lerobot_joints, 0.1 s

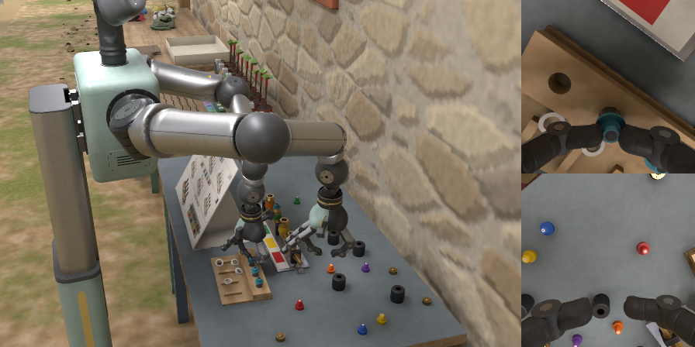R joints 118 61 -132 109 -69 7 -11, 474 -383 197, -1 0 -100, -82 57 0, 21, tips 0 -20 129, 23 103 129, 0 19 130, -23 103 129. L joints 81 -16 -116 83 -68 -6 -56, 362 -133 42, 0 3 -100, 41 -91 -3, 10, tips 0 16 128, 23 -94 137, 0 -11 129, -23 -94 137. Torso joints 860. Base. Camera -68 -1409 1006, 30 84 -45, 94 -34 0
{"right_j1.pos": 117.8, "right_j2.pos": 60.5, "right_j3.pos": -132.4, "right_j4.pos": 109.1, "right_j5.pos": -69.4, "right_j6.pos": 6.8, "right_j7.pos": -10.6, "right_grip.pos": 17, "right_thumb_x.pos": 0.0, "right_thumb_y.pos": -20.1, "right_thumb_z.pos": 129.1, "right_index_x.pos": 23.0, "right_index_y.pos": 102.7, "right_index_z.pos": 129.0, "right_middle_x.pos": 0.0, "right_middle_y.pos": 18.7, "right_middle_z.pos": 130.3, "right_ring_x.pos": -23.0, "right_ring_y.pos": 102.7, "right_ring_z.pos": 129.0, "left_j1.pos": 80.9, "left_j2.pos": -15.7, "left_j3.pos": -115.5, "left_j4.pos": 83.3, "left_j5.pos": -67.8, "left_j6.pos": -6.1, "left_j7.pos": -55.6, "left_grip.pos": 8, "left_thumb_x.pos": 0.0, "left_thumb_y.pos": 16.5, "left_thumb_z.pos": 128.0, "left_index_x.pos": 23.0, "left_index_y.pos": -93.6, "left_index_z.pos": 136.8, "left_middle_x.pos": 0.0, "left_middle_y.pos": -11.1, "left_middle_z.pos": 129.3, "left_ring_x.pos": -23.0, "left_ring_y.pos": -93.6, "left_ring_z.pos": 136.8, "t1.pos": 860.3, "forward.pos": 0.0, "left.pos": 0.0, "turn_left.pos": 0.0}

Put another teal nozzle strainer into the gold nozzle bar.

{"right_j1.pos": 117.8, "right_j2.pos": 60.5, "right_j3.pos": -132.4, "right_j4.pos": 109.1, "right_j5.pos": -69.4, "right_j6.pos": 6.8, "right_j7.pos": -10.6, "right_grip.pos": 17, "right_thumb_x.pos": 0.0, "right_thumb_y.pos": -20.1, "right_thumb_z.pos": 128.4, "right_index_x.pos": 23.0, "right_index_y.pos": 102.6, "right_index_z.pos": 129.1, "right_middle_x.pos": 0.0, "right_middle_y.pos": 18.8, "right_middle_z.pos": 130.2, "right_ring_x.pos": -23.0, "right_ring_y.pos": 102.7, "right_ring_z.pos": 129.1, "left_j1.pos": 80.9, "left_j2.pos": -15.7, "left_j3.pos": -115.5, "left_j4.pos": 83.3, "left_j5.pos": -67.8, "left_j6.pos": -6.1, "left_j7.pos": -55.6, "left_grip.pos": 0, "left_thumb_x.pos": 0.0, "left_thumb_y.pos": 11.8, "left_thumb_z.pos": 126.3, "left_index_x.pos": 23.0, "left_index_y.pos": -89.6, "left_index_z.pos": 139.8, "left_middle_x.pos": 0.0, "left_middle_y.pos": -4.6, "left_middle_z.pos": 126.5, "left_ring_x.pos": -23.0, "left_ring_y.pos": -89.6, "left_ring_z.pos": 139.8, "t1.pos": 860.3, "forward.pos": 0.0, "left.pos": 0.0, "turn_left.pos": 0.0}
